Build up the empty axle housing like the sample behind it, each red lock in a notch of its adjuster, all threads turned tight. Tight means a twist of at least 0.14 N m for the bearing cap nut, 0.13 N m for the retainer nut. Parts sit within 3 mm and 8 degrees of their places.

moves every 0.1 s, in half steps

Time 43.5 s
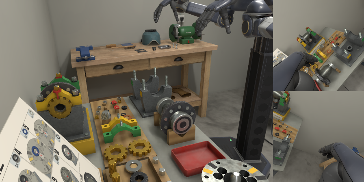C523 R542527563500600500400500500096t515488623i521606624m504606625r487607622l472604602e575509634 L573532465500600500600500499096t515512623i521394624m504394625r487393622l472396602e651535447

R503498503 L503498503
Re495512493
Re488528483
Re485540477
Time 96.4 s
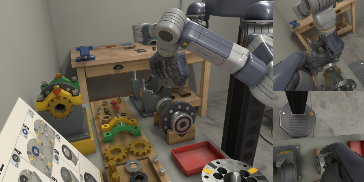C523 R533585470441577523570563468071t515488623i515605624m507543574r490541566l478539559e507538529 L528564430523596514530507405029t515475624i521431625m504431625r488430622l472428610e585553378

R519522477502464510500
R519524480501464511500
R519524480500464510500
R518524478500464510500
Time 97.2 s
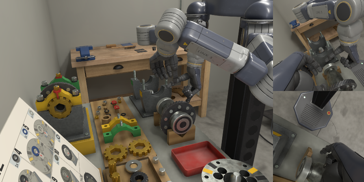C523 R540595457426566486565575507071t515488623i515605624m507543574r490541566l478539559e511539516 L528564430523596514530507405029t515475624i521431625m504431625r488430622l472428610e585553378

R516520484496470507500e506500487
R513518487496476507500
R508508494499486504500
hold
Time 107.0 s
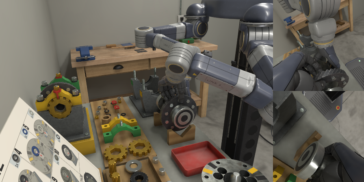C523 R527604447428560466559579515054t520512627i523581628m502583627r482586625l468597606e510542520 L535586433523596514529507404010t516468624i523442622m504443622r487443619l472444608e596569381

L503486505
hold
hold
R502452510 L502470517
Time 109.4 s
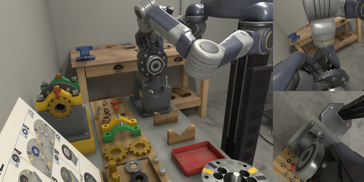C523 R507571515425560472557580519054t520514627i523582628m503585627r483588625l468598606e518529591 L516555499521596520526514404010t516469624i523443622m504444621r487444618l472448607e548542403

R503526503 L503546513e502528501
R506526489 L507546501e508528494
R506522487 L508540496e507530498
R507518488 L508536499e507528498
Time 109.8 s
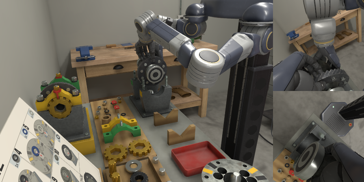C523 R507582514425560472557580519054t520515627i523582628m502585627r483588625l468598606e519535593 L516565498521596520526514404010t516469624i523443622m504444621r487444618l472448607e549548403

R508516491 L509534502e507524498
R508514491 L509532502e507522498
R506508489 L508526499e508516494
R507494488 L508512499e504512498
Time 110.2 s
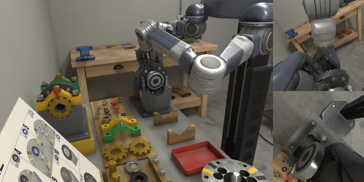C523 R508590514425560473557580519053t520515627i523582628m502585627r483588625l468598606e519539593 L516573498521596520526514404010t516469624i523443622m504444621r487444618l472448607e551553402

Le501502498
R506476492
hold
L507496504
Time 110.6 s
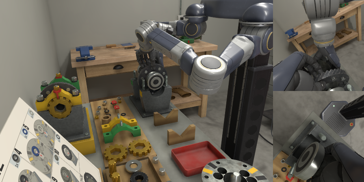C523 R508590514425560473557580519053t520515627i523582628m502585627r483588625l468598606e519540593 L516573498521596520526514404010t516469624i523443622m504444621r487444618l472448607e551553402

R506482492 L507500504500498500500
R506490489489506494500 L507506504497498500500
R506496489 L509512502
R506500492 L507516504
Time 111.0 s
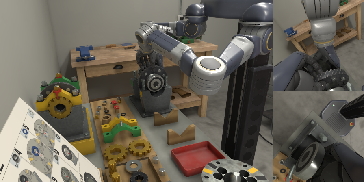C523 R508593514425560472558580518053t520515627i523582628m502585627r483588625l468598606e519541593 L516576498521596518526513404010t516469624i523443622m504444621r487444618l472448607e551554402

R507496495491506492500 L506514505501498498500
R505488497493506489500 L503506505503498497500
R504480498493506486500 L502500507504498493500
R504478498493506484500 L499496507503500490500
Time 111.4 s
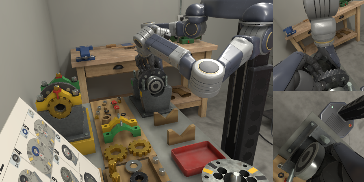C523 R508595515428564473561577518053t520515627i523582628m502585627r483588625l468598606e519543594 L515578498526595520526513404010t516469624i523444622m504444621r487444618l472448607e551556403

R505480497495506478500 L495498506503500484500
R505484497496508471500 L491502505504500477500
R505486497496508468500 L489506504503500474500
R504486495496508468500 L488506505503500474500e485506527
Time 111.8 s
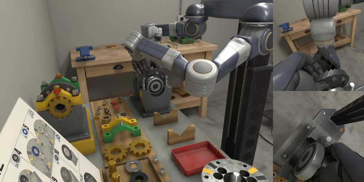C523 R508598515439575476573565519053t520515627i523582628m502585627r482588625l468598606e520545594 L512580498542588521527510404010t516469624i523444622m504444621r487445618l472448607e548557408

R507486495496508468500 L489508504503498474500e485506527
R507488495494508469500 L492512504502498476500e485504527
R507490495495506472500 L495512503499500479500e485502527
R505490494494506476500 L495510503498500480500e490502525
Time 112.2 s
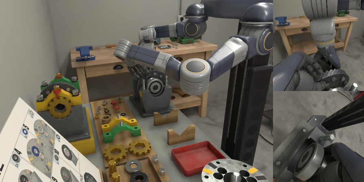C523 R508601515453585477584551518053t521515627i523581628m502585627r482588625l469598606e519548593 L509583499556580521528506404010t516469624i523444622m504444621r487445618l472448607e545558413

R505488494496506483500 L500506503500498487500e492502516
R504488493500508490500 L504500501
R502492494504508495500 L506498499
R501496493503506497500
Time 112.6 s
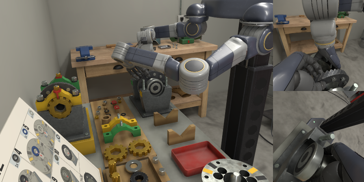C523 R509602515455587479585549520053t521513627i522580628m502583627r482586625l469597607e518548591 L509583498559578522528505404010t516469624i523444622m504444621r487445618l472448607e544559415

R499498494503506497500
R499500494
hold
hold
R499498494t497520499i498490500m501491498r501491500l501494502 L507506501t503473490i499505498m500506497r500503498l503503499
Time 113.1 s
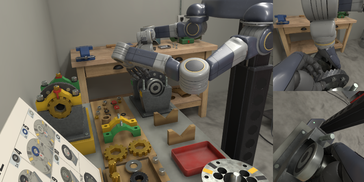C523 R509602515456587480585548520053t521512627i522579628m502583627r482585625l469596607e518548591 L509583498559578522528506404010t516469624i523444622m504444621r487445618l472448607e544559415

R501498496t499507500i499497500m500497499r501496500l500498501 Lt501491497i500502499m500502499r500501500l501501500
R501500498t500499500i500501500m500501500r500501500l500501500 Lt500501500i500499500m500499500r500499500l500499500
R503500500t500499501i500501500m500502500r500502500l500501499 Lt500502500i500498500m500498500r500498500l499498500
R503498500501506498500t500499501i500502499m500503500r499503501l500502499 Lt500502499i500496500m500496500r500496500
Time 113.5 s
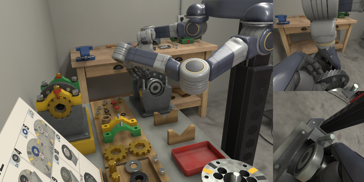C523 R509602515456587480586548519060t521508627i522582629m502585627r482587625l468598606e518548591 L509584499559578522529506404014t516472624i523442622m504443621r487444618l471447607e544559415

Rt500499501i499503499m500504500r499504501l500502499 Lt500503500i501496501m500496501r500496501l501497500
R503500500t497488498i499511496m501513498r501510499l502503498 Lt500506500i500492502m500493502r500492502l501488501
Rt495483496i499522496m501520498r503510498l502505497 Lt500504501i499493503m500493503r500492503l502484501
Rt493482495i499521497r502508498l502505497 Lt500501500i498495502m500494502r500493502l500487501
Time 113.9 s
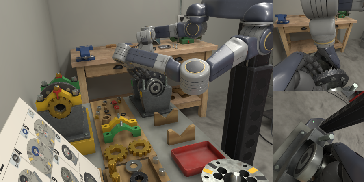C523 R509602516456587481586548518086t519495625i521594625m503599626r483597625l470601604e518548591 L510584499559578522529505404027t515477624i523434624m504435623r487435620l471435608e545559415

Rt496491497i500511499m501508499r502506498l503505497 Li499497501m500496502r500496501l501493501
Rt499498499i500503499r502506498l502504498 Lt500498500
Rr502506498l501501499 Lr500498501
Rr502504499 Li499499500m500499500
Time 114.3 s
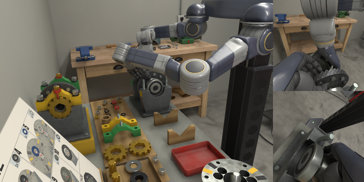C523 R509602516456588481586547518096t515487623i521605625m504606625r486604623l472605602e518548591 L510584499559578522529505404029t516476624i522431625m504432625r487431621l472428609e545559415

Ri500502499r501502499
R504498498 L503496497
R505498497 L504496495
hold
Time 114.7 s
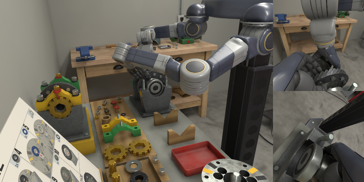C523 R509602515456588481586547518096t515488623i521601626m504606625r487607622l473601604e518549591 L510584498559578522529505404030t516476624i521431625m504431625r487430622l472428609e545559415

hold
R503498500
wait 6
R503498500
hold
hold
hold
hold
hold
R510482503 L491482495t499502500i500498500m500498500r500498500l500499500e494480508
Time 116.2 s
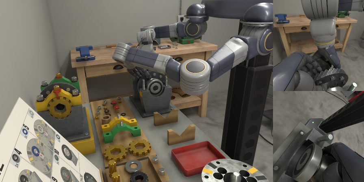C523 R510602515456588481586547518096t515488623i521601626m504607625r487607622l473602604e518548591 L510584498559578522529505404030t516476624i521431625m504431625r487430622l472428609e545559414

R521464507 L479464488499498502500l500498500
R526454509 L477450478499492504500
R526450509 L483446465498484506500t500501500
R522442508 L496446439495474509500
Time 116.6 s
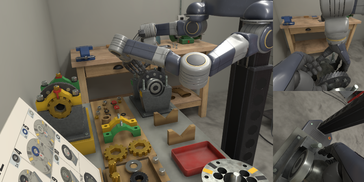C523 R514593517456588481586547517096t515488623i521601626m504607625r487607622l473602604e519544593 L505575494556579524535505406033t515477624i521429625m504429625r487428622l472426609e545553412

R517438504501502498500e497464500 L511454418493468512500e552480416
R514442499504510493500e494446495 L524464405491466514500e568482408
R509448495505518488500e493440489 L531472403491466514500e579490415
R504452493506524484500e492454485 L532478405491466511500e588494422
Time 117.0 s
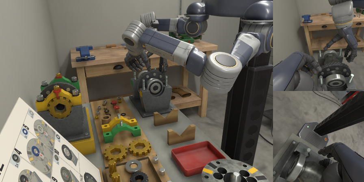C523 R517580518459590486590543512096t515488623i521601626m504607625r487607622l473602603e518533592 L507567475540586532557504418033t515478624i521429625m504429625r487428622l472426609e559550393

R499454492505528481500e490470481 L534482406490466509500e589494433
R493456486505530481500 L535484407490466509500e591490443
R488460483503530481500 L535488407490466509500e595492451
R484466479501530480500 L537488406488466508500e594492461
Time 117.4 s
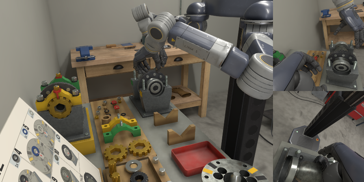C523 R516571515471596497595529493096t515488623i521601626m504607625r487607622l473602603e516528588 L514564454524591534576503436034t515478624i521429625m504429625r487428622l472426609e580548379

R479472475501528480500 L538490407486466507500e592488470
R473480473501528480500 L537492408485466506500e592490477
R472488471500530482500 L538492410485468506500e591492484
R470494470497530482500 L538492410486468504500e584490492
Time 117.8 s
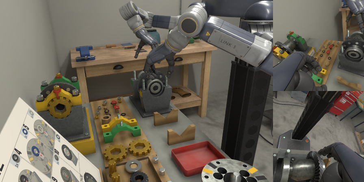C523 R511566510485599502595515474096t515488623i521602626m504607625r487607622l473602603e513527583 L520562435513595530589502455034t515478624i521429625m504429625r487428622l472426609e602546374

R470496470497528482500l499502499 L537492411486466504500e582490498
R474498475496524483500 L537494411485466503500e576488503
R480500481496520486500 L537494411486466501500e573488506
R488500490498512493500 L537494411484466500500e566490508
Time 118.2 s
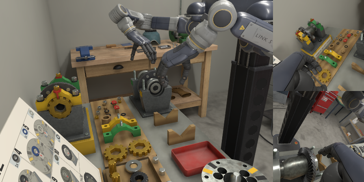C523 R505566503500600500589500454096t515488623i521602626m504607625r487607622l472604602e511530579 L528561412502598520598501482034t515478624i521429625m504429625r487428622l472426609e620544374

L537494411484466500500e561490511
L537496411484466500500e558484514
L537496411484466497500
L537496414485466496500
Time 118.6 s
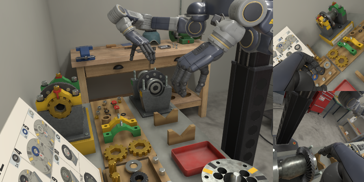C523 R504566503500600500588500452096t515488623i521602626m504607625r487607622l472604602e511530579 L535560394498599510600501505034t515478624i521429625m504429625r487428622l472426609e633542377

L532496420485468496500
L525496438488476498500e524484509
L519498458491484498500
L511498481
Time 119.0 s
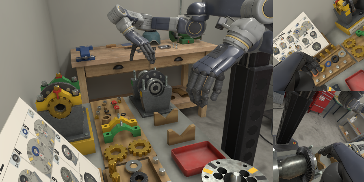C523 R504566503500600500588500452096t515488623i521602625m504607625r487607622l472604602e511530579 L541560376500600501596500527034t515478624i521429625m504429625r487428622l472426609e639539379

L504498495498498499500
hold
hold
hold
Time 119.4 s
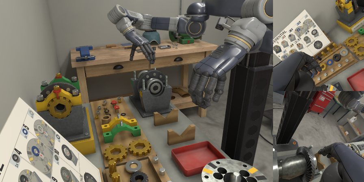C523 R504566503500600500588500452096t515488623i521602625m504607625r487607622l472604602e511530579 L542560375500600500596500528034t515478624i521429625m504429625r487428622l472426609e639539379

hold
L501498506
R502500504
L501498506
hold
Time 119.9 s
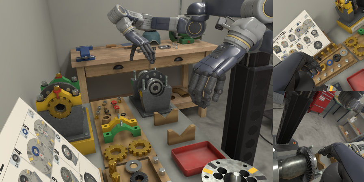C523 R504566503500600500588500452096t515488623i521602625m504607625r487607622l472604602e511530579 L542560376500600500596500528034t515478624i521429625m504429625r487428622l472426609e639539379

hold
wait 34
Rm500497500
Ri498503499m500481498r500487502l500497502
Ri496503499m501453483r501454492l502473507
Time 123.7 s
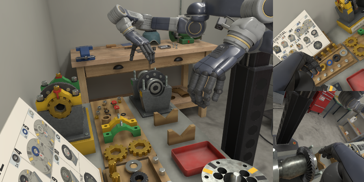C523 R504566503500600500588500452095t515488623i520604625m504592624r487597623l472601604e511530579 L542560376500600500596500528034t515478624i521429625m504429625r487428622l472426609e639539379

Ri495502499m502445460r502440468l506444494
Rm502463455r502455449l507442464
Rm501486470r502481459l504467455
Rr501496481l500494469
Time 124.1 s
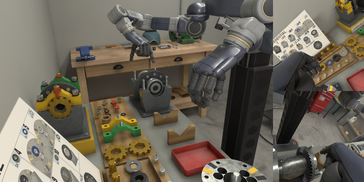C523 R504566503500600500588500452072t515487623i516605624m506544578r490540575l479537574e511530579 L542560376500600500596500528034t515478624i521429625m504429625r487428622l472426609e639539379

Rm500500496l500501487
Rr500500495l501501495
Rr500501496l501500497
hold
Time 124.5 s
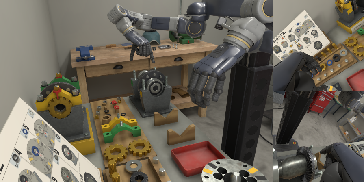C523 R504566503500600500588500452072t515488623i516605624m506544574r490540567l479539560e511530579 L542560376500600500596500528034t515478624i521429625m504429625r487428622l472426609e639539379

hold
R501510480496506502500t500508502i500497501
R500522456495512503500t499518502i499489502
R499534432492516504500i499489501e487520471
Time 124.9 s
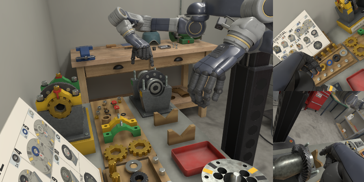C523 R504569498499600498586500448061t515496625i515600625m506544574r490540566l479539560e510532577 L542560376500600500596500528034t515478624i521429625m504429625r487428622l472426609e639539379

R499542413489520507500t500511500i500488500e485520462
R500548406489522507500t500510500i500490500e487522463
R501548405488524508500t500511500i500489500e488524459 L502498501e498500499
R500548403488524508500t500512500i500488500e489526457 Le500500500
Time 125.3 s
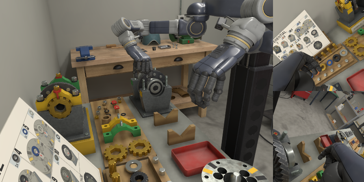C523 R503580475493599491575499433034t515514625i515583626m506544574r490540566l479539560e507537569 L541560376500600500596500528034t515478624i521429625m504429625r487428622l472426609e639539379

R500548403488524508500t500510500i500489500e490524450
R500548403487524510500t500498500i500499500e493520452
R500550403487524510500t501507499i501490499m500500499r500500499l500500499e493522445
R500548403488524511500t500502500i500496500m501500500l501500500e496520439
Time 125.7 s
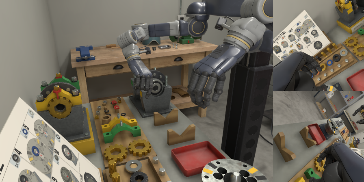C523 R502591453484598485562498421022t515521624i515573625m506544573r490540566l479539559e505541557 L542560376500600500596500528034t515478624i521429625m504429625r487428622l472426609e639539379

R500550403491524511500t500504500i500495500m500500501l500500501e498514433
R500548403491524511500t501511498i501489498m500500499r500500499l500500499e502510426
R500548403490526512500t500501500i500499500m500500501r500500501l499500500e506508424
R500546403490526512500r500500501l500500501e512510416
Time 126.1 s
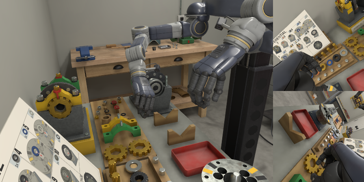C523 R501601434475595483548497412012t516528624i516566625m506544573r490540565l478539559e505543541 L541560376500600500596500528034t515478624i521429625m504429625r487428622l472426609e639539379

R500548403490524512500m500500501l500500501e518508409
R500546406491522514500
R500542412493522512500
R501532433495518509500
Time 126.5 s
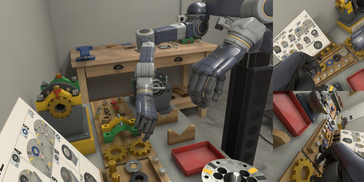C523 R500612411464592484532496405019t515523625i515571625m506544575r490540566l478539560e510545521 L542560376500600500596500528034t515478624i521429625m504429625r487428622l472426609e639539379

R500520456496512507500
R498508480
hold
hold
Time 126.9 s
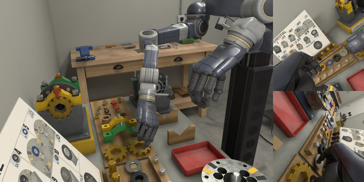C523 R500614407461591485528496404019t515523625i515571625m506544575r490540566l478539560e513547514 L542560376500600500596500528034t515478624i521429625m504429625r487428622l472426609e639539379

hold
R502512501
R502526501e506512492
R503530503
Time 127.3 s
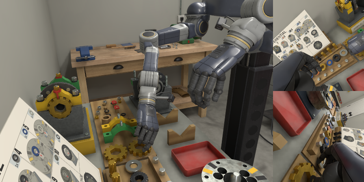C523 R500618407461591484528496404019t515523625i515571625m506544575r490540566l478539560e514548514 L542560376500600500596500528034t515478624i521429625m504429625r487428622l472426609e639539379

R502528504
R503526503
R503522503
R502512501
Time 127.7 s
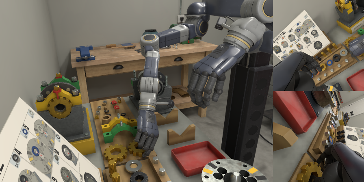C523 R500623407461591484528496404019t515523625i515571625m506544575r490540566l478539560e515552513 L541560376500600500596500528034t515478624i521429625m504429625r487428622l472426609e639539379

hold
hold
hold
Rt501507500i500495500
hold
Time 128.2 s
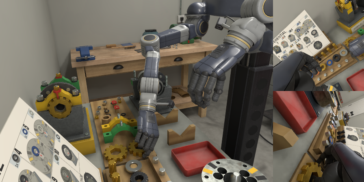C523 R500623407461591484528496404016t514525625i515568626m506544575r490540566l478539560e515552512 L542560376500600500596500528034t515478624i521429625m504429625r487428622l472426609e639539379

Ri500495500
R502500504t501506500i500495500
Rt501506500i500495500
Rt501506500i500499500
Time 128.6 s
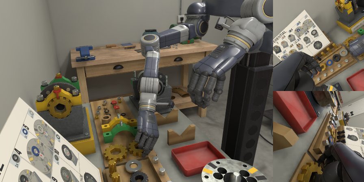C523 R500623407461591484528496404008t514531625i515564626m506544575r490540566l478539560e515552513 L542560376500600500596500528034t515478624i521429625m504429625r487428622l472426609e639539379

Rt501507499
Rt501507499
Rt502512496i502486496m500500499r500500499l501500499
Rt503523491i504474490m500500497r500500497l501500497
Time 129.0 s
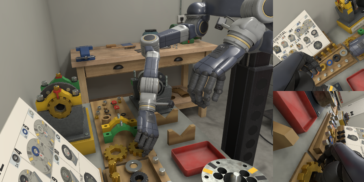C523 R500623407461591484528496404004t514535624i516563625m506544574r490540566l479539559e515552513 L541560376500600500596500528034t515478624i521429625m504429625r487428622l472426609e639539379

Rt504527488i505470487
Rt503519493i504480493m500500497r500500497l501500497
Rt503521492m500500497r500500497
Rt503518493i502484494m500500497r500500497l501500498
